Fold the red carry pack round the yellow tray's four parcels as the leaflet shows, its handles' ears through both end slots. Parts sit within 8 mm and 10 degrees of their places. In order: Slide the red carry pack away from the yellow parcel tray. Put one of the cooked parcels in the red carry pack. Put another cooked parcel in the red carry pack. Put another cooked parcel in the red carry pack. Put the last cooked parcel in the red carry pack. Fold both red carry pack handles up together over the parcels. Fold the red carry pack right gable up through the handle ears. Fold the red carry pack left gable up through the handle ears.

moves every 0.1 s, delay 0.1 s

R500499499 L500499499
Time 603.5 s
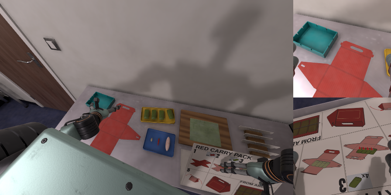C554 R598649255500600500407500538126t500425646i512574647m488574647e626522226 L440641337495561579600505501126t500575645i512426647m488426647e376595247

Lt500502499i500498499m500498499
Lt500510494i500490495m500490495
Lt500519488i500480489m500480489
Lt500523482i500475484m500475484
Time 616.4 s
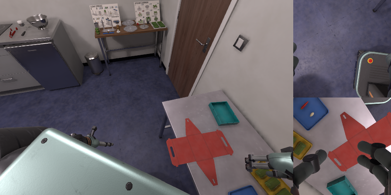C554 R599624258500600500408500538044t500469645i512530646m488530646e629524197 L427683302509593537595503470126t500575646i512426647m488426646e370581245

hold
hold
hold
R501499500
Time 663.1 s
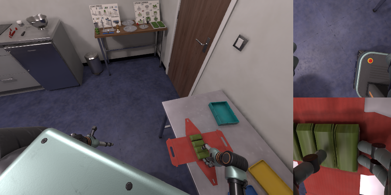C554 R587699286494595532517533407045t500468646i512531647m488531647e562632194 L427683302508593537595503470126t500575646i512426647m488426646e370581245

R501496497500500499500
R501490497499500499500
R500479499497500499500
R499469503495500499500
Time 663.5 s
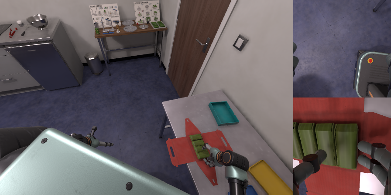C554 R587696286495595531518531407045t500468646i512531647m488531647e562632194 L427683302508593537595503470126t500575646i512426647m488426646e370581245

R499459506494500499500
R499455507494500500500
R499460506495500500500
R500471504496500499500
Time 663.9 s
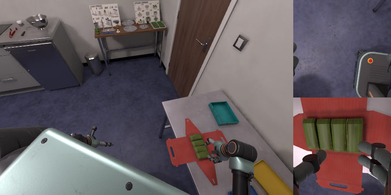C554 R587679288496597523518524405045t500468646i512531647m488531647e562632200 L427683302508593537595503470126t500575646i512426647m488426646e370581245

R500484501
hold
hold
hold
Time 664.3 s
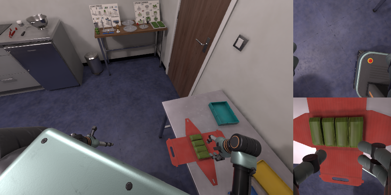C554 R587673289497598521518521404045t500468646i512531647m488531647e561633204 L427683302508593537595503470126t500575646i512426647m488426646e370581245

B501501497
B505503488
B511506476
B518509463
B523512451
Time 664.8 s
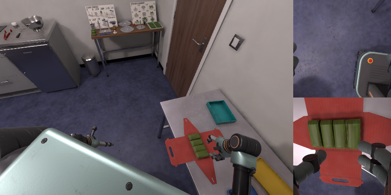C553 R587673289497598521518521404045t500468646i512531647m488531647e561633206 L427682303509592537595503470126t500575646i512426647m488426646e370581246

B528514441
B531515434
B534516428
R502500500 B535517425
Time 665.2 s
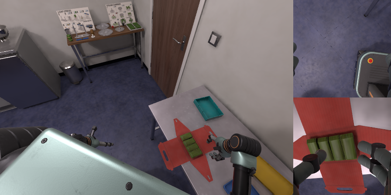C554 R587673289497598521518521404045t500468646i512531647m488531647e562633204 L428683302509593537595503470126t500575646i512426647m488426646e370581245

B536518422
B535517424
B532515429
B530514436
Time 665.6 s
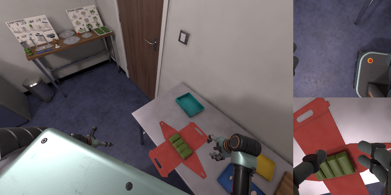C554 R587673289497598521518521404045t500468646i512531647m488531647e562633204 L427683302509593537595503470126t500575646i512426647m488426646e370581244

B527513442
B521511453
B515508466
B510506478
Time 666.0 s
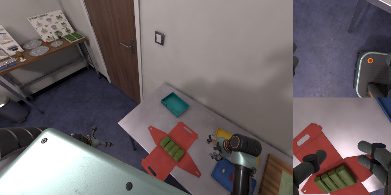C554 R587673288497598520518521404045t500468646i512531647m488531647e561633203 L427683302508593536595503470126t500575646i512426647m488426646e370581244

hold
hold
hold
hold
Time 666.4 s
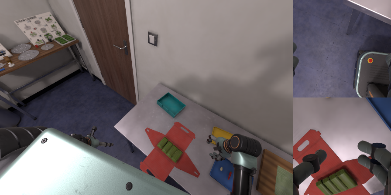C554 R587673288497598521518521404045t500468646i512531647m488531647e561633203 L427683302508593537595503470126t500575646i512426647m488426646e370581244

hold
hold
R500499502500495500500t500505500i500495500m500494500 L506498498499505499500t500492500i500508500m500509500
R499499503501488500500 L512497495499512499500t500488500i500512500m500512500
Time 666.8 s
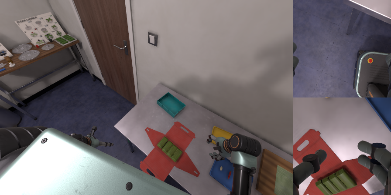C554 R587673289497598521518521404045t500468646i512531647m488531647e561633204 L427683302508593537595503470126t500575646i512426647m488426646e370581245

R499499505502479499500t500505500i500494500m500494500 L521495491498521498500m500512500
R499498507503472498500t500503499i500497499m500497499 L530493489498529496500t500492499i500510499m500511499
R500498509504469498500t500506499i500495499m500495499 L533492488499533495500t500494499i500510499m500511499
R499498510505468499500t500501500i500499500m500499500 L533493488500533495500t500494500i500511500m500512500
